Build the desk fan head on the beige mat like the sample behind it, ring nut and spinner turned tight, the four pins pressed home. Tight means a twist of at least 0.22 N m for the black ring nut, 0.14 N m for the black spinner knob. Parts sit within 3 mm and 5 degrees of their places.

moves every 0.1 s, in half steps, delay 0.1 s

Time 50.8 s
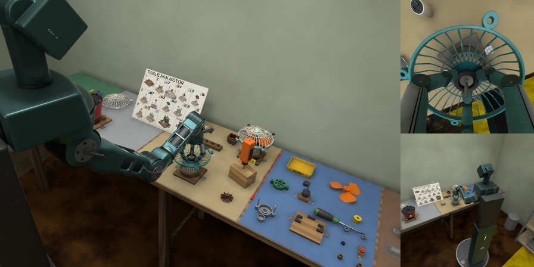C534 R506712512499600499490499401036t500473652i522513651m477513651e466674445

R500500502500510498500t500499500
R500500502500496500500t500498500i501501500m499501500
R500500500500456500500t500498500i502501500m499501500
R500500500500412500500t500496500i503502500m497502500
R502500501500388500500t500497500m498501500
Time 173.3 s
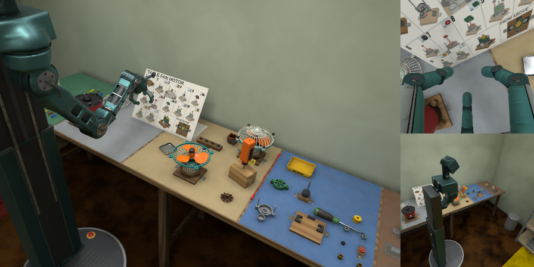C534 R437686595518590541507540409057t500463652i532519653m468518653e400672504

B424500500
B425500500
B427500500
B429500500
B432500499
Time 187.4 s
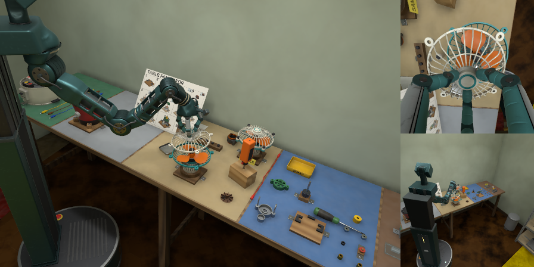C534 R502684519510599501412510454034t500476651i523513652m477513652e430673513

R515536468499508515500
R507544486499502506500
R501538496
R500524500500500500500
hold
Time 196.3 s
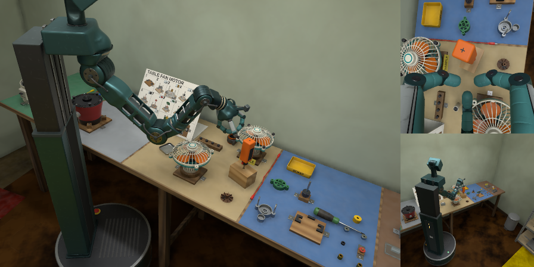C534 R550675510544590496425535444026t500479637i518511636m482511636e469680510

hold
hold
hold
hold
R498506509499496502500
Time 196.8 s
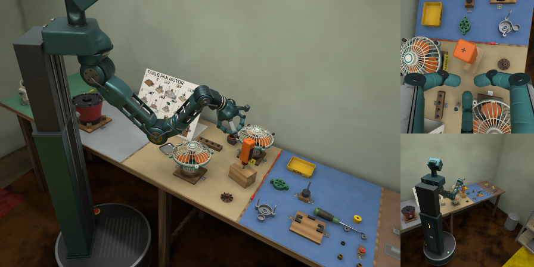C534 R550676510544590496425534443026t500479637i518511636m482511636e469680510

R498516519497490505500
R496530534493484506500
R492540545493478506500
R488550556493472504500
R488554564492466500500
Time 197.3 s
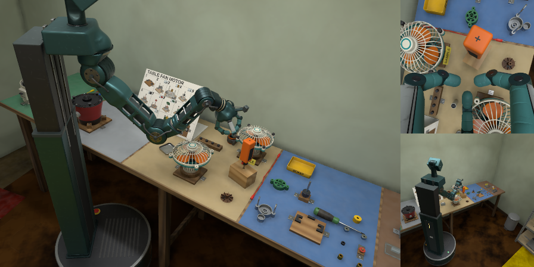C534 R549683518541591498432529433026t500479637i518511636m482511636e468681513

R487560569491464498500
R488562571491462496500
R488564571493462496500
R487564569491464498500
R489564566490464500500
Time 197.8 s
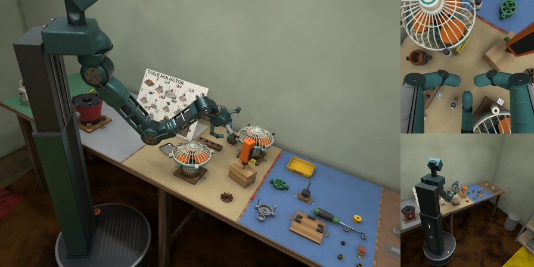C534 R546699536543590504459524412026t500479637i518511636m482511636e460688519

R489562566489464505500
R490558564489466513500
R493554557488470519500
R495550550489472523500
R494546546489474525500
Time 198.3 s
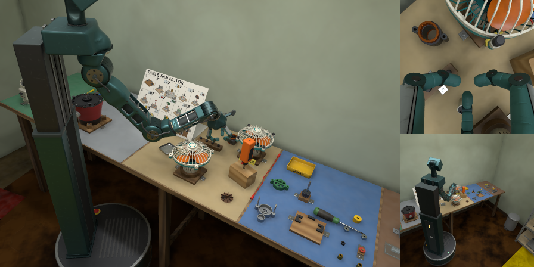C534 R543714552532595506485511402026t500479637i518511636m482511636e461688525

R495542540490476527500
R498538533490480529500
R498534527492484527500
R499528521495486522500
R499524515496490517500
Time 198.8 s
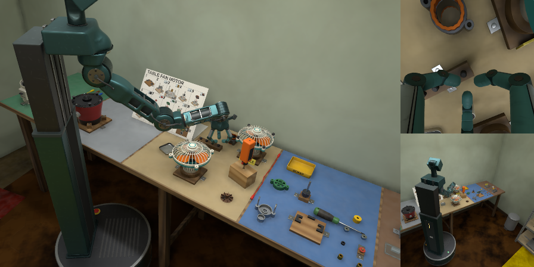C534 R541725561507600501502501400026t500479637i518511636m482511636e472677532

R500516508499494513500
R499508502
hold
R500500498500500500500
R500500500
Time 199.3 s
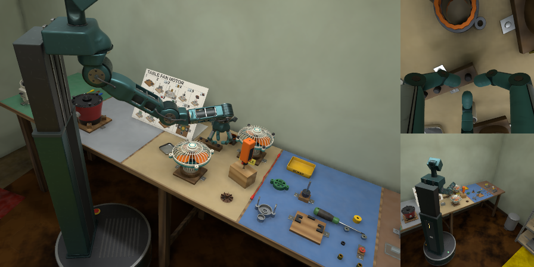C534 R541728563500600500506500400026t500479637i518511636m482511636e477670533

hold
R500502500
R500508500
R500516498
R501522498
R501522498t500503500i498499500m502499500
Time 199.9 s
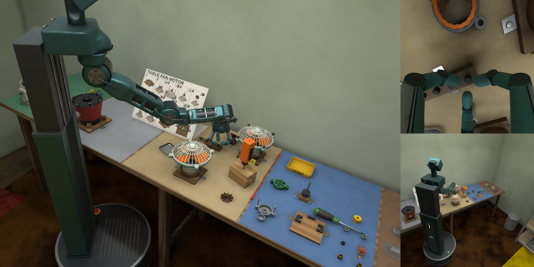C534 R541729563500600500507500400026t500479637i518511636m482511636e477670533

R502518500t500505500i496498500m504498500
R500512500t500505500
R500506500t500504500i496498500m504498500
Rt500504500i496498500m504498500
Rt500504500i496498500m504498500
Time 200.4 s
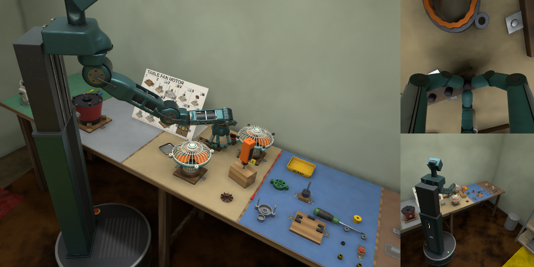C534 R541733563500600500507500400016t500485637i515508636m485508636e478669533

Rt500504500i496498500m504498500
Rt500500499i499500499m501500499
R500502500t500503497i496497496m504498496
Rt500506495i492495493m508495493
Rt500507495i490494493m510494493
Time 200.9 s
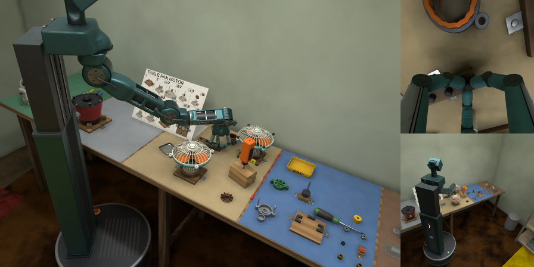C534 R541734563500600500507500400010t500487636i512507636m488507636e478669533

R500498500m509495494
R500492500e500492500
R500480500e500480500
R500464500e500466500
R500452500e498460500
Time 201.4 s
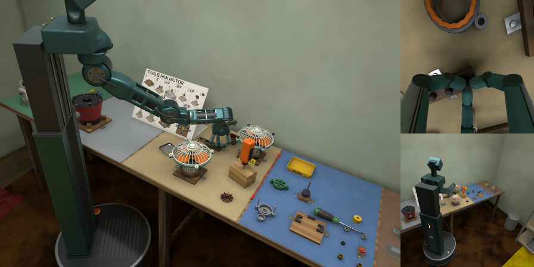C534 R541732563500600500507500400009t500488636i512507636m489506635e478667533

R500446500e498458500
R498450500e498460500
R500456500e500458500
R500460500e500458500
R500460500e500458500
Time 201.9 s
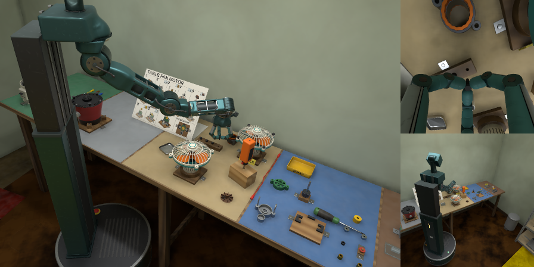C534 R541719563500600500507500400009t500488636i512507636m489506635e478657533

R500458500e500458500
R500460500e500458500
R500462500e500458500
R500460500e500458500
R500462500e500458500
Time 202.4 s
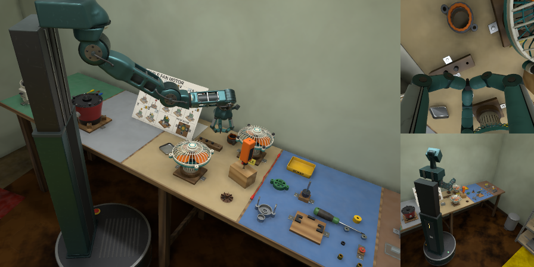C534 R541708563500600500507500400009t500488636i512507636m489506635e478646533

R500470500e500456500
hold
hold
hold
hold
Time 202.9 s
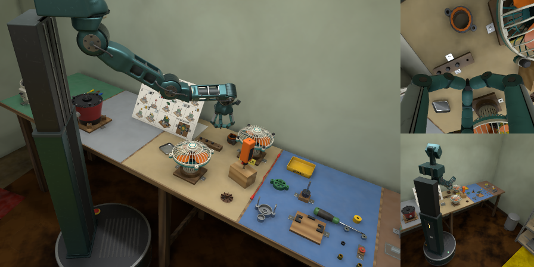C534 R541703563500600500507500400009t500488636i512507636m489506635e478638533

R500498500
hold
R495498495499500496500
R486496491500500492500
R474494484503502487500
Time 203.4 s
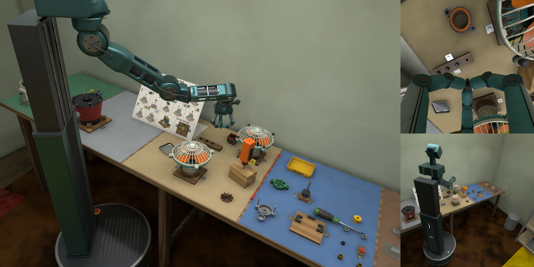C534 R541702562502600500507500400009t500488636i512507636m489506635e477639533

R462492478504502483500
R448490469505502476500
R436486462506502472500
R426484454505504476500
R418484449504506483500
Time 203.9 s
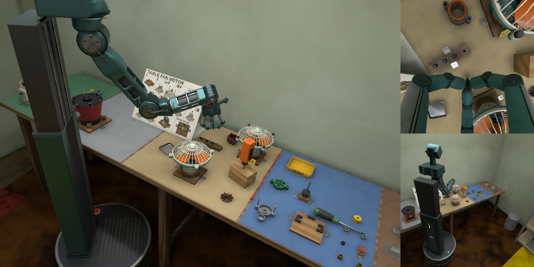C534 R529700555521598504505503400009t500488636i512507636m489506635e457659528

R416486448499506496500
R416488448494506508500
R425492450490508517500
R430498455487510524500
R444506464486508526500
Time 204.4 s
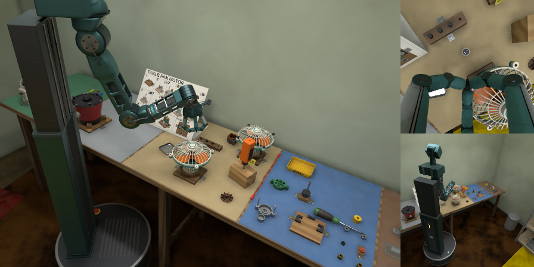C534 R508697541520598500499500400009t500488636i512507636m489506635e438669522

R461514474487506524500
R480522486490504519500
R493526496495502514500
R500520498498500509500
R500510500
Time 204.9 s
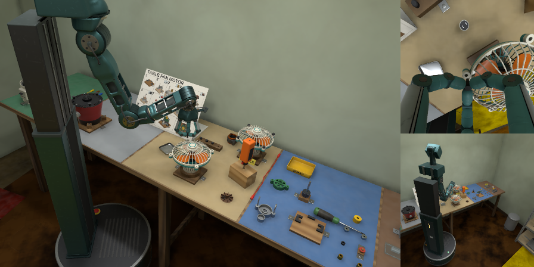C534 R500701536503600491496491401009t500488636i512507636m489506635e437670522

hold
hold
R500504502
R500508502
R500510500
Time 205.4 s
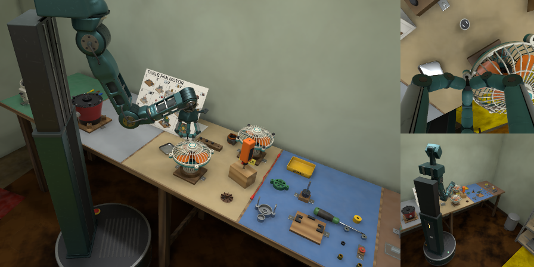C534 R500703536502600491496491401009t500488636i512507636m489506635e437670522

R500510500
R500510500
R500510500
hold
hold
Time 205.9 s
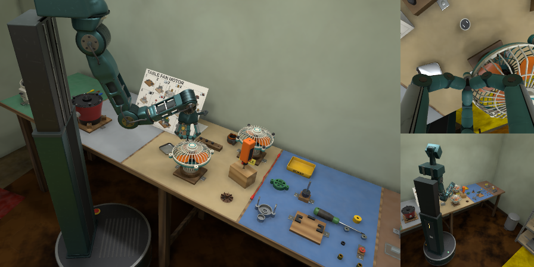C534 R500705536502600491496491401009t500488636i512507636m489507636e436670522

hold
R500496500
R498490500t500505497i490494492
R500484500
R500484500
R500490500
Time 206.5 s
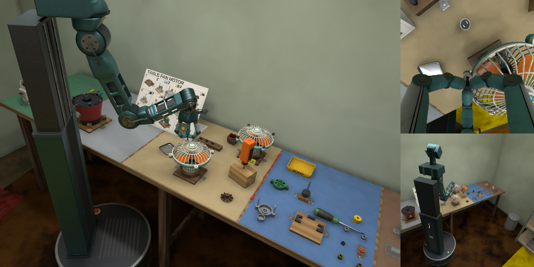C534 R500703536502600491496491401009t500488636i512507636m489506636e437670522

R500496500
hold
hold
R500504498
R501508498
R501512498
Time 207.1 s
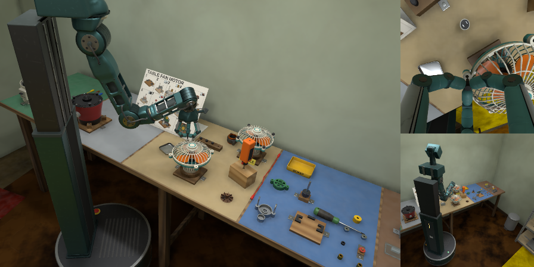C534 R500702536502600491496491401009t500488636i512507636m489506636e437670522

R500512500
R500512500
R500510500
hold
hold
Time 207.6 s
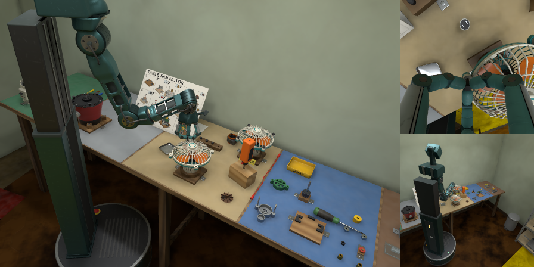C534 R500705536503600491496491401009t500488636i511507636m489507636e436670522

R500504498
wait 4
R500502498
R500500498
hold
R498498499
hold
R498502499
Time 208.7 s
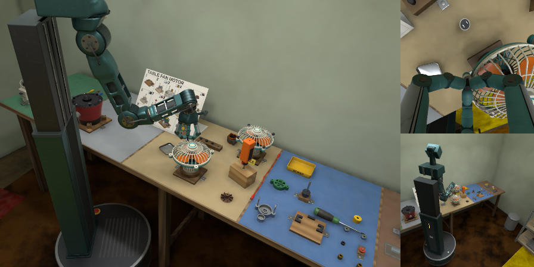C534 R500705536502600491496491401009t500488636i511507636m489507636e436670522

R500504498
R500506498
hold
R500504500
R502502500
R502500501
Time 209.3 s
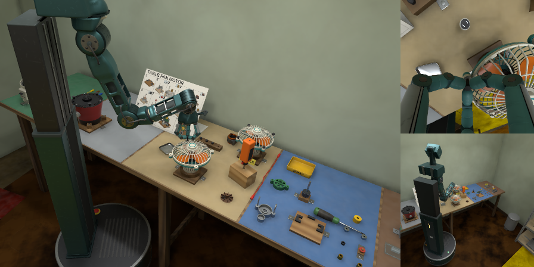C534 R500705536503599490496490401009t500488636i511507635m489507636e436670522

hold
R504498501
hold
R502500500
R500504500
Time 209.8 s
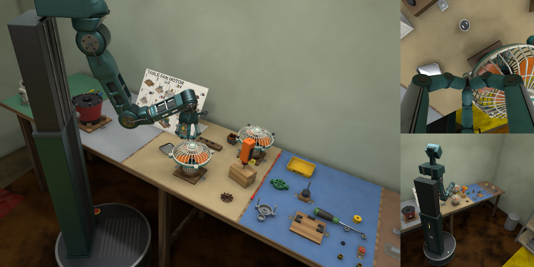C534 R500705536502600491496491401009t500488636i512507635m489507636e437670522

R500504500
R500506500
hold
R498504499
hold
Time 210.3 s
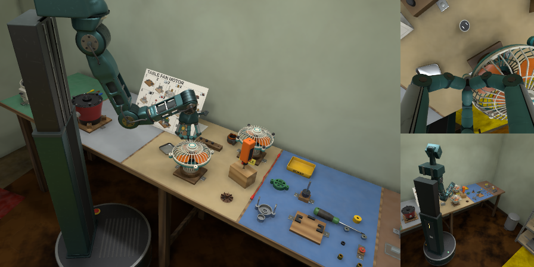C534 R500705536503600491496491401009t500488636i511507635m489507636e437670522

hold
R498504499
R498506499
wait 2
R500504500499500502500
R498504499
R498500499
R500500498
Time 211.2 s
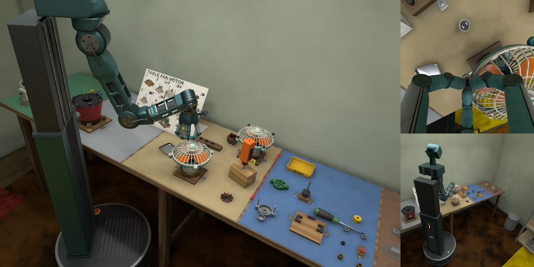C534 R500705536503599489496489401009t500488636i511507635m489507636e437670522

R500500498
R498498499
hold
R500502500
R500504498
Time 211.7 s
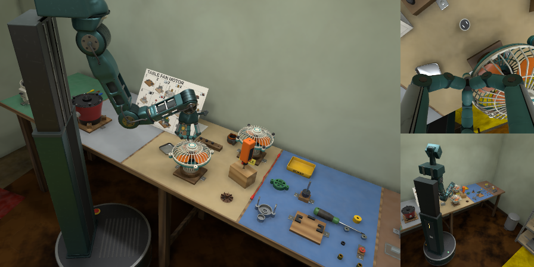C534 R500705536502599490496490401009t500488636i511507635m489507636e437670522

R500504498m510494493
R500506500
hold
R500508498
R500506500
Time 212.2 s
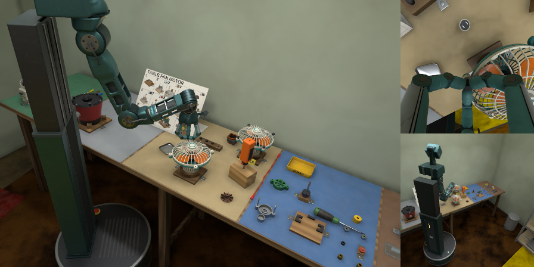C534 R500705536503599489496489401009t500488636i511507635m489507636e437670522

R500502502
hold
R500504500
hold
R500506500
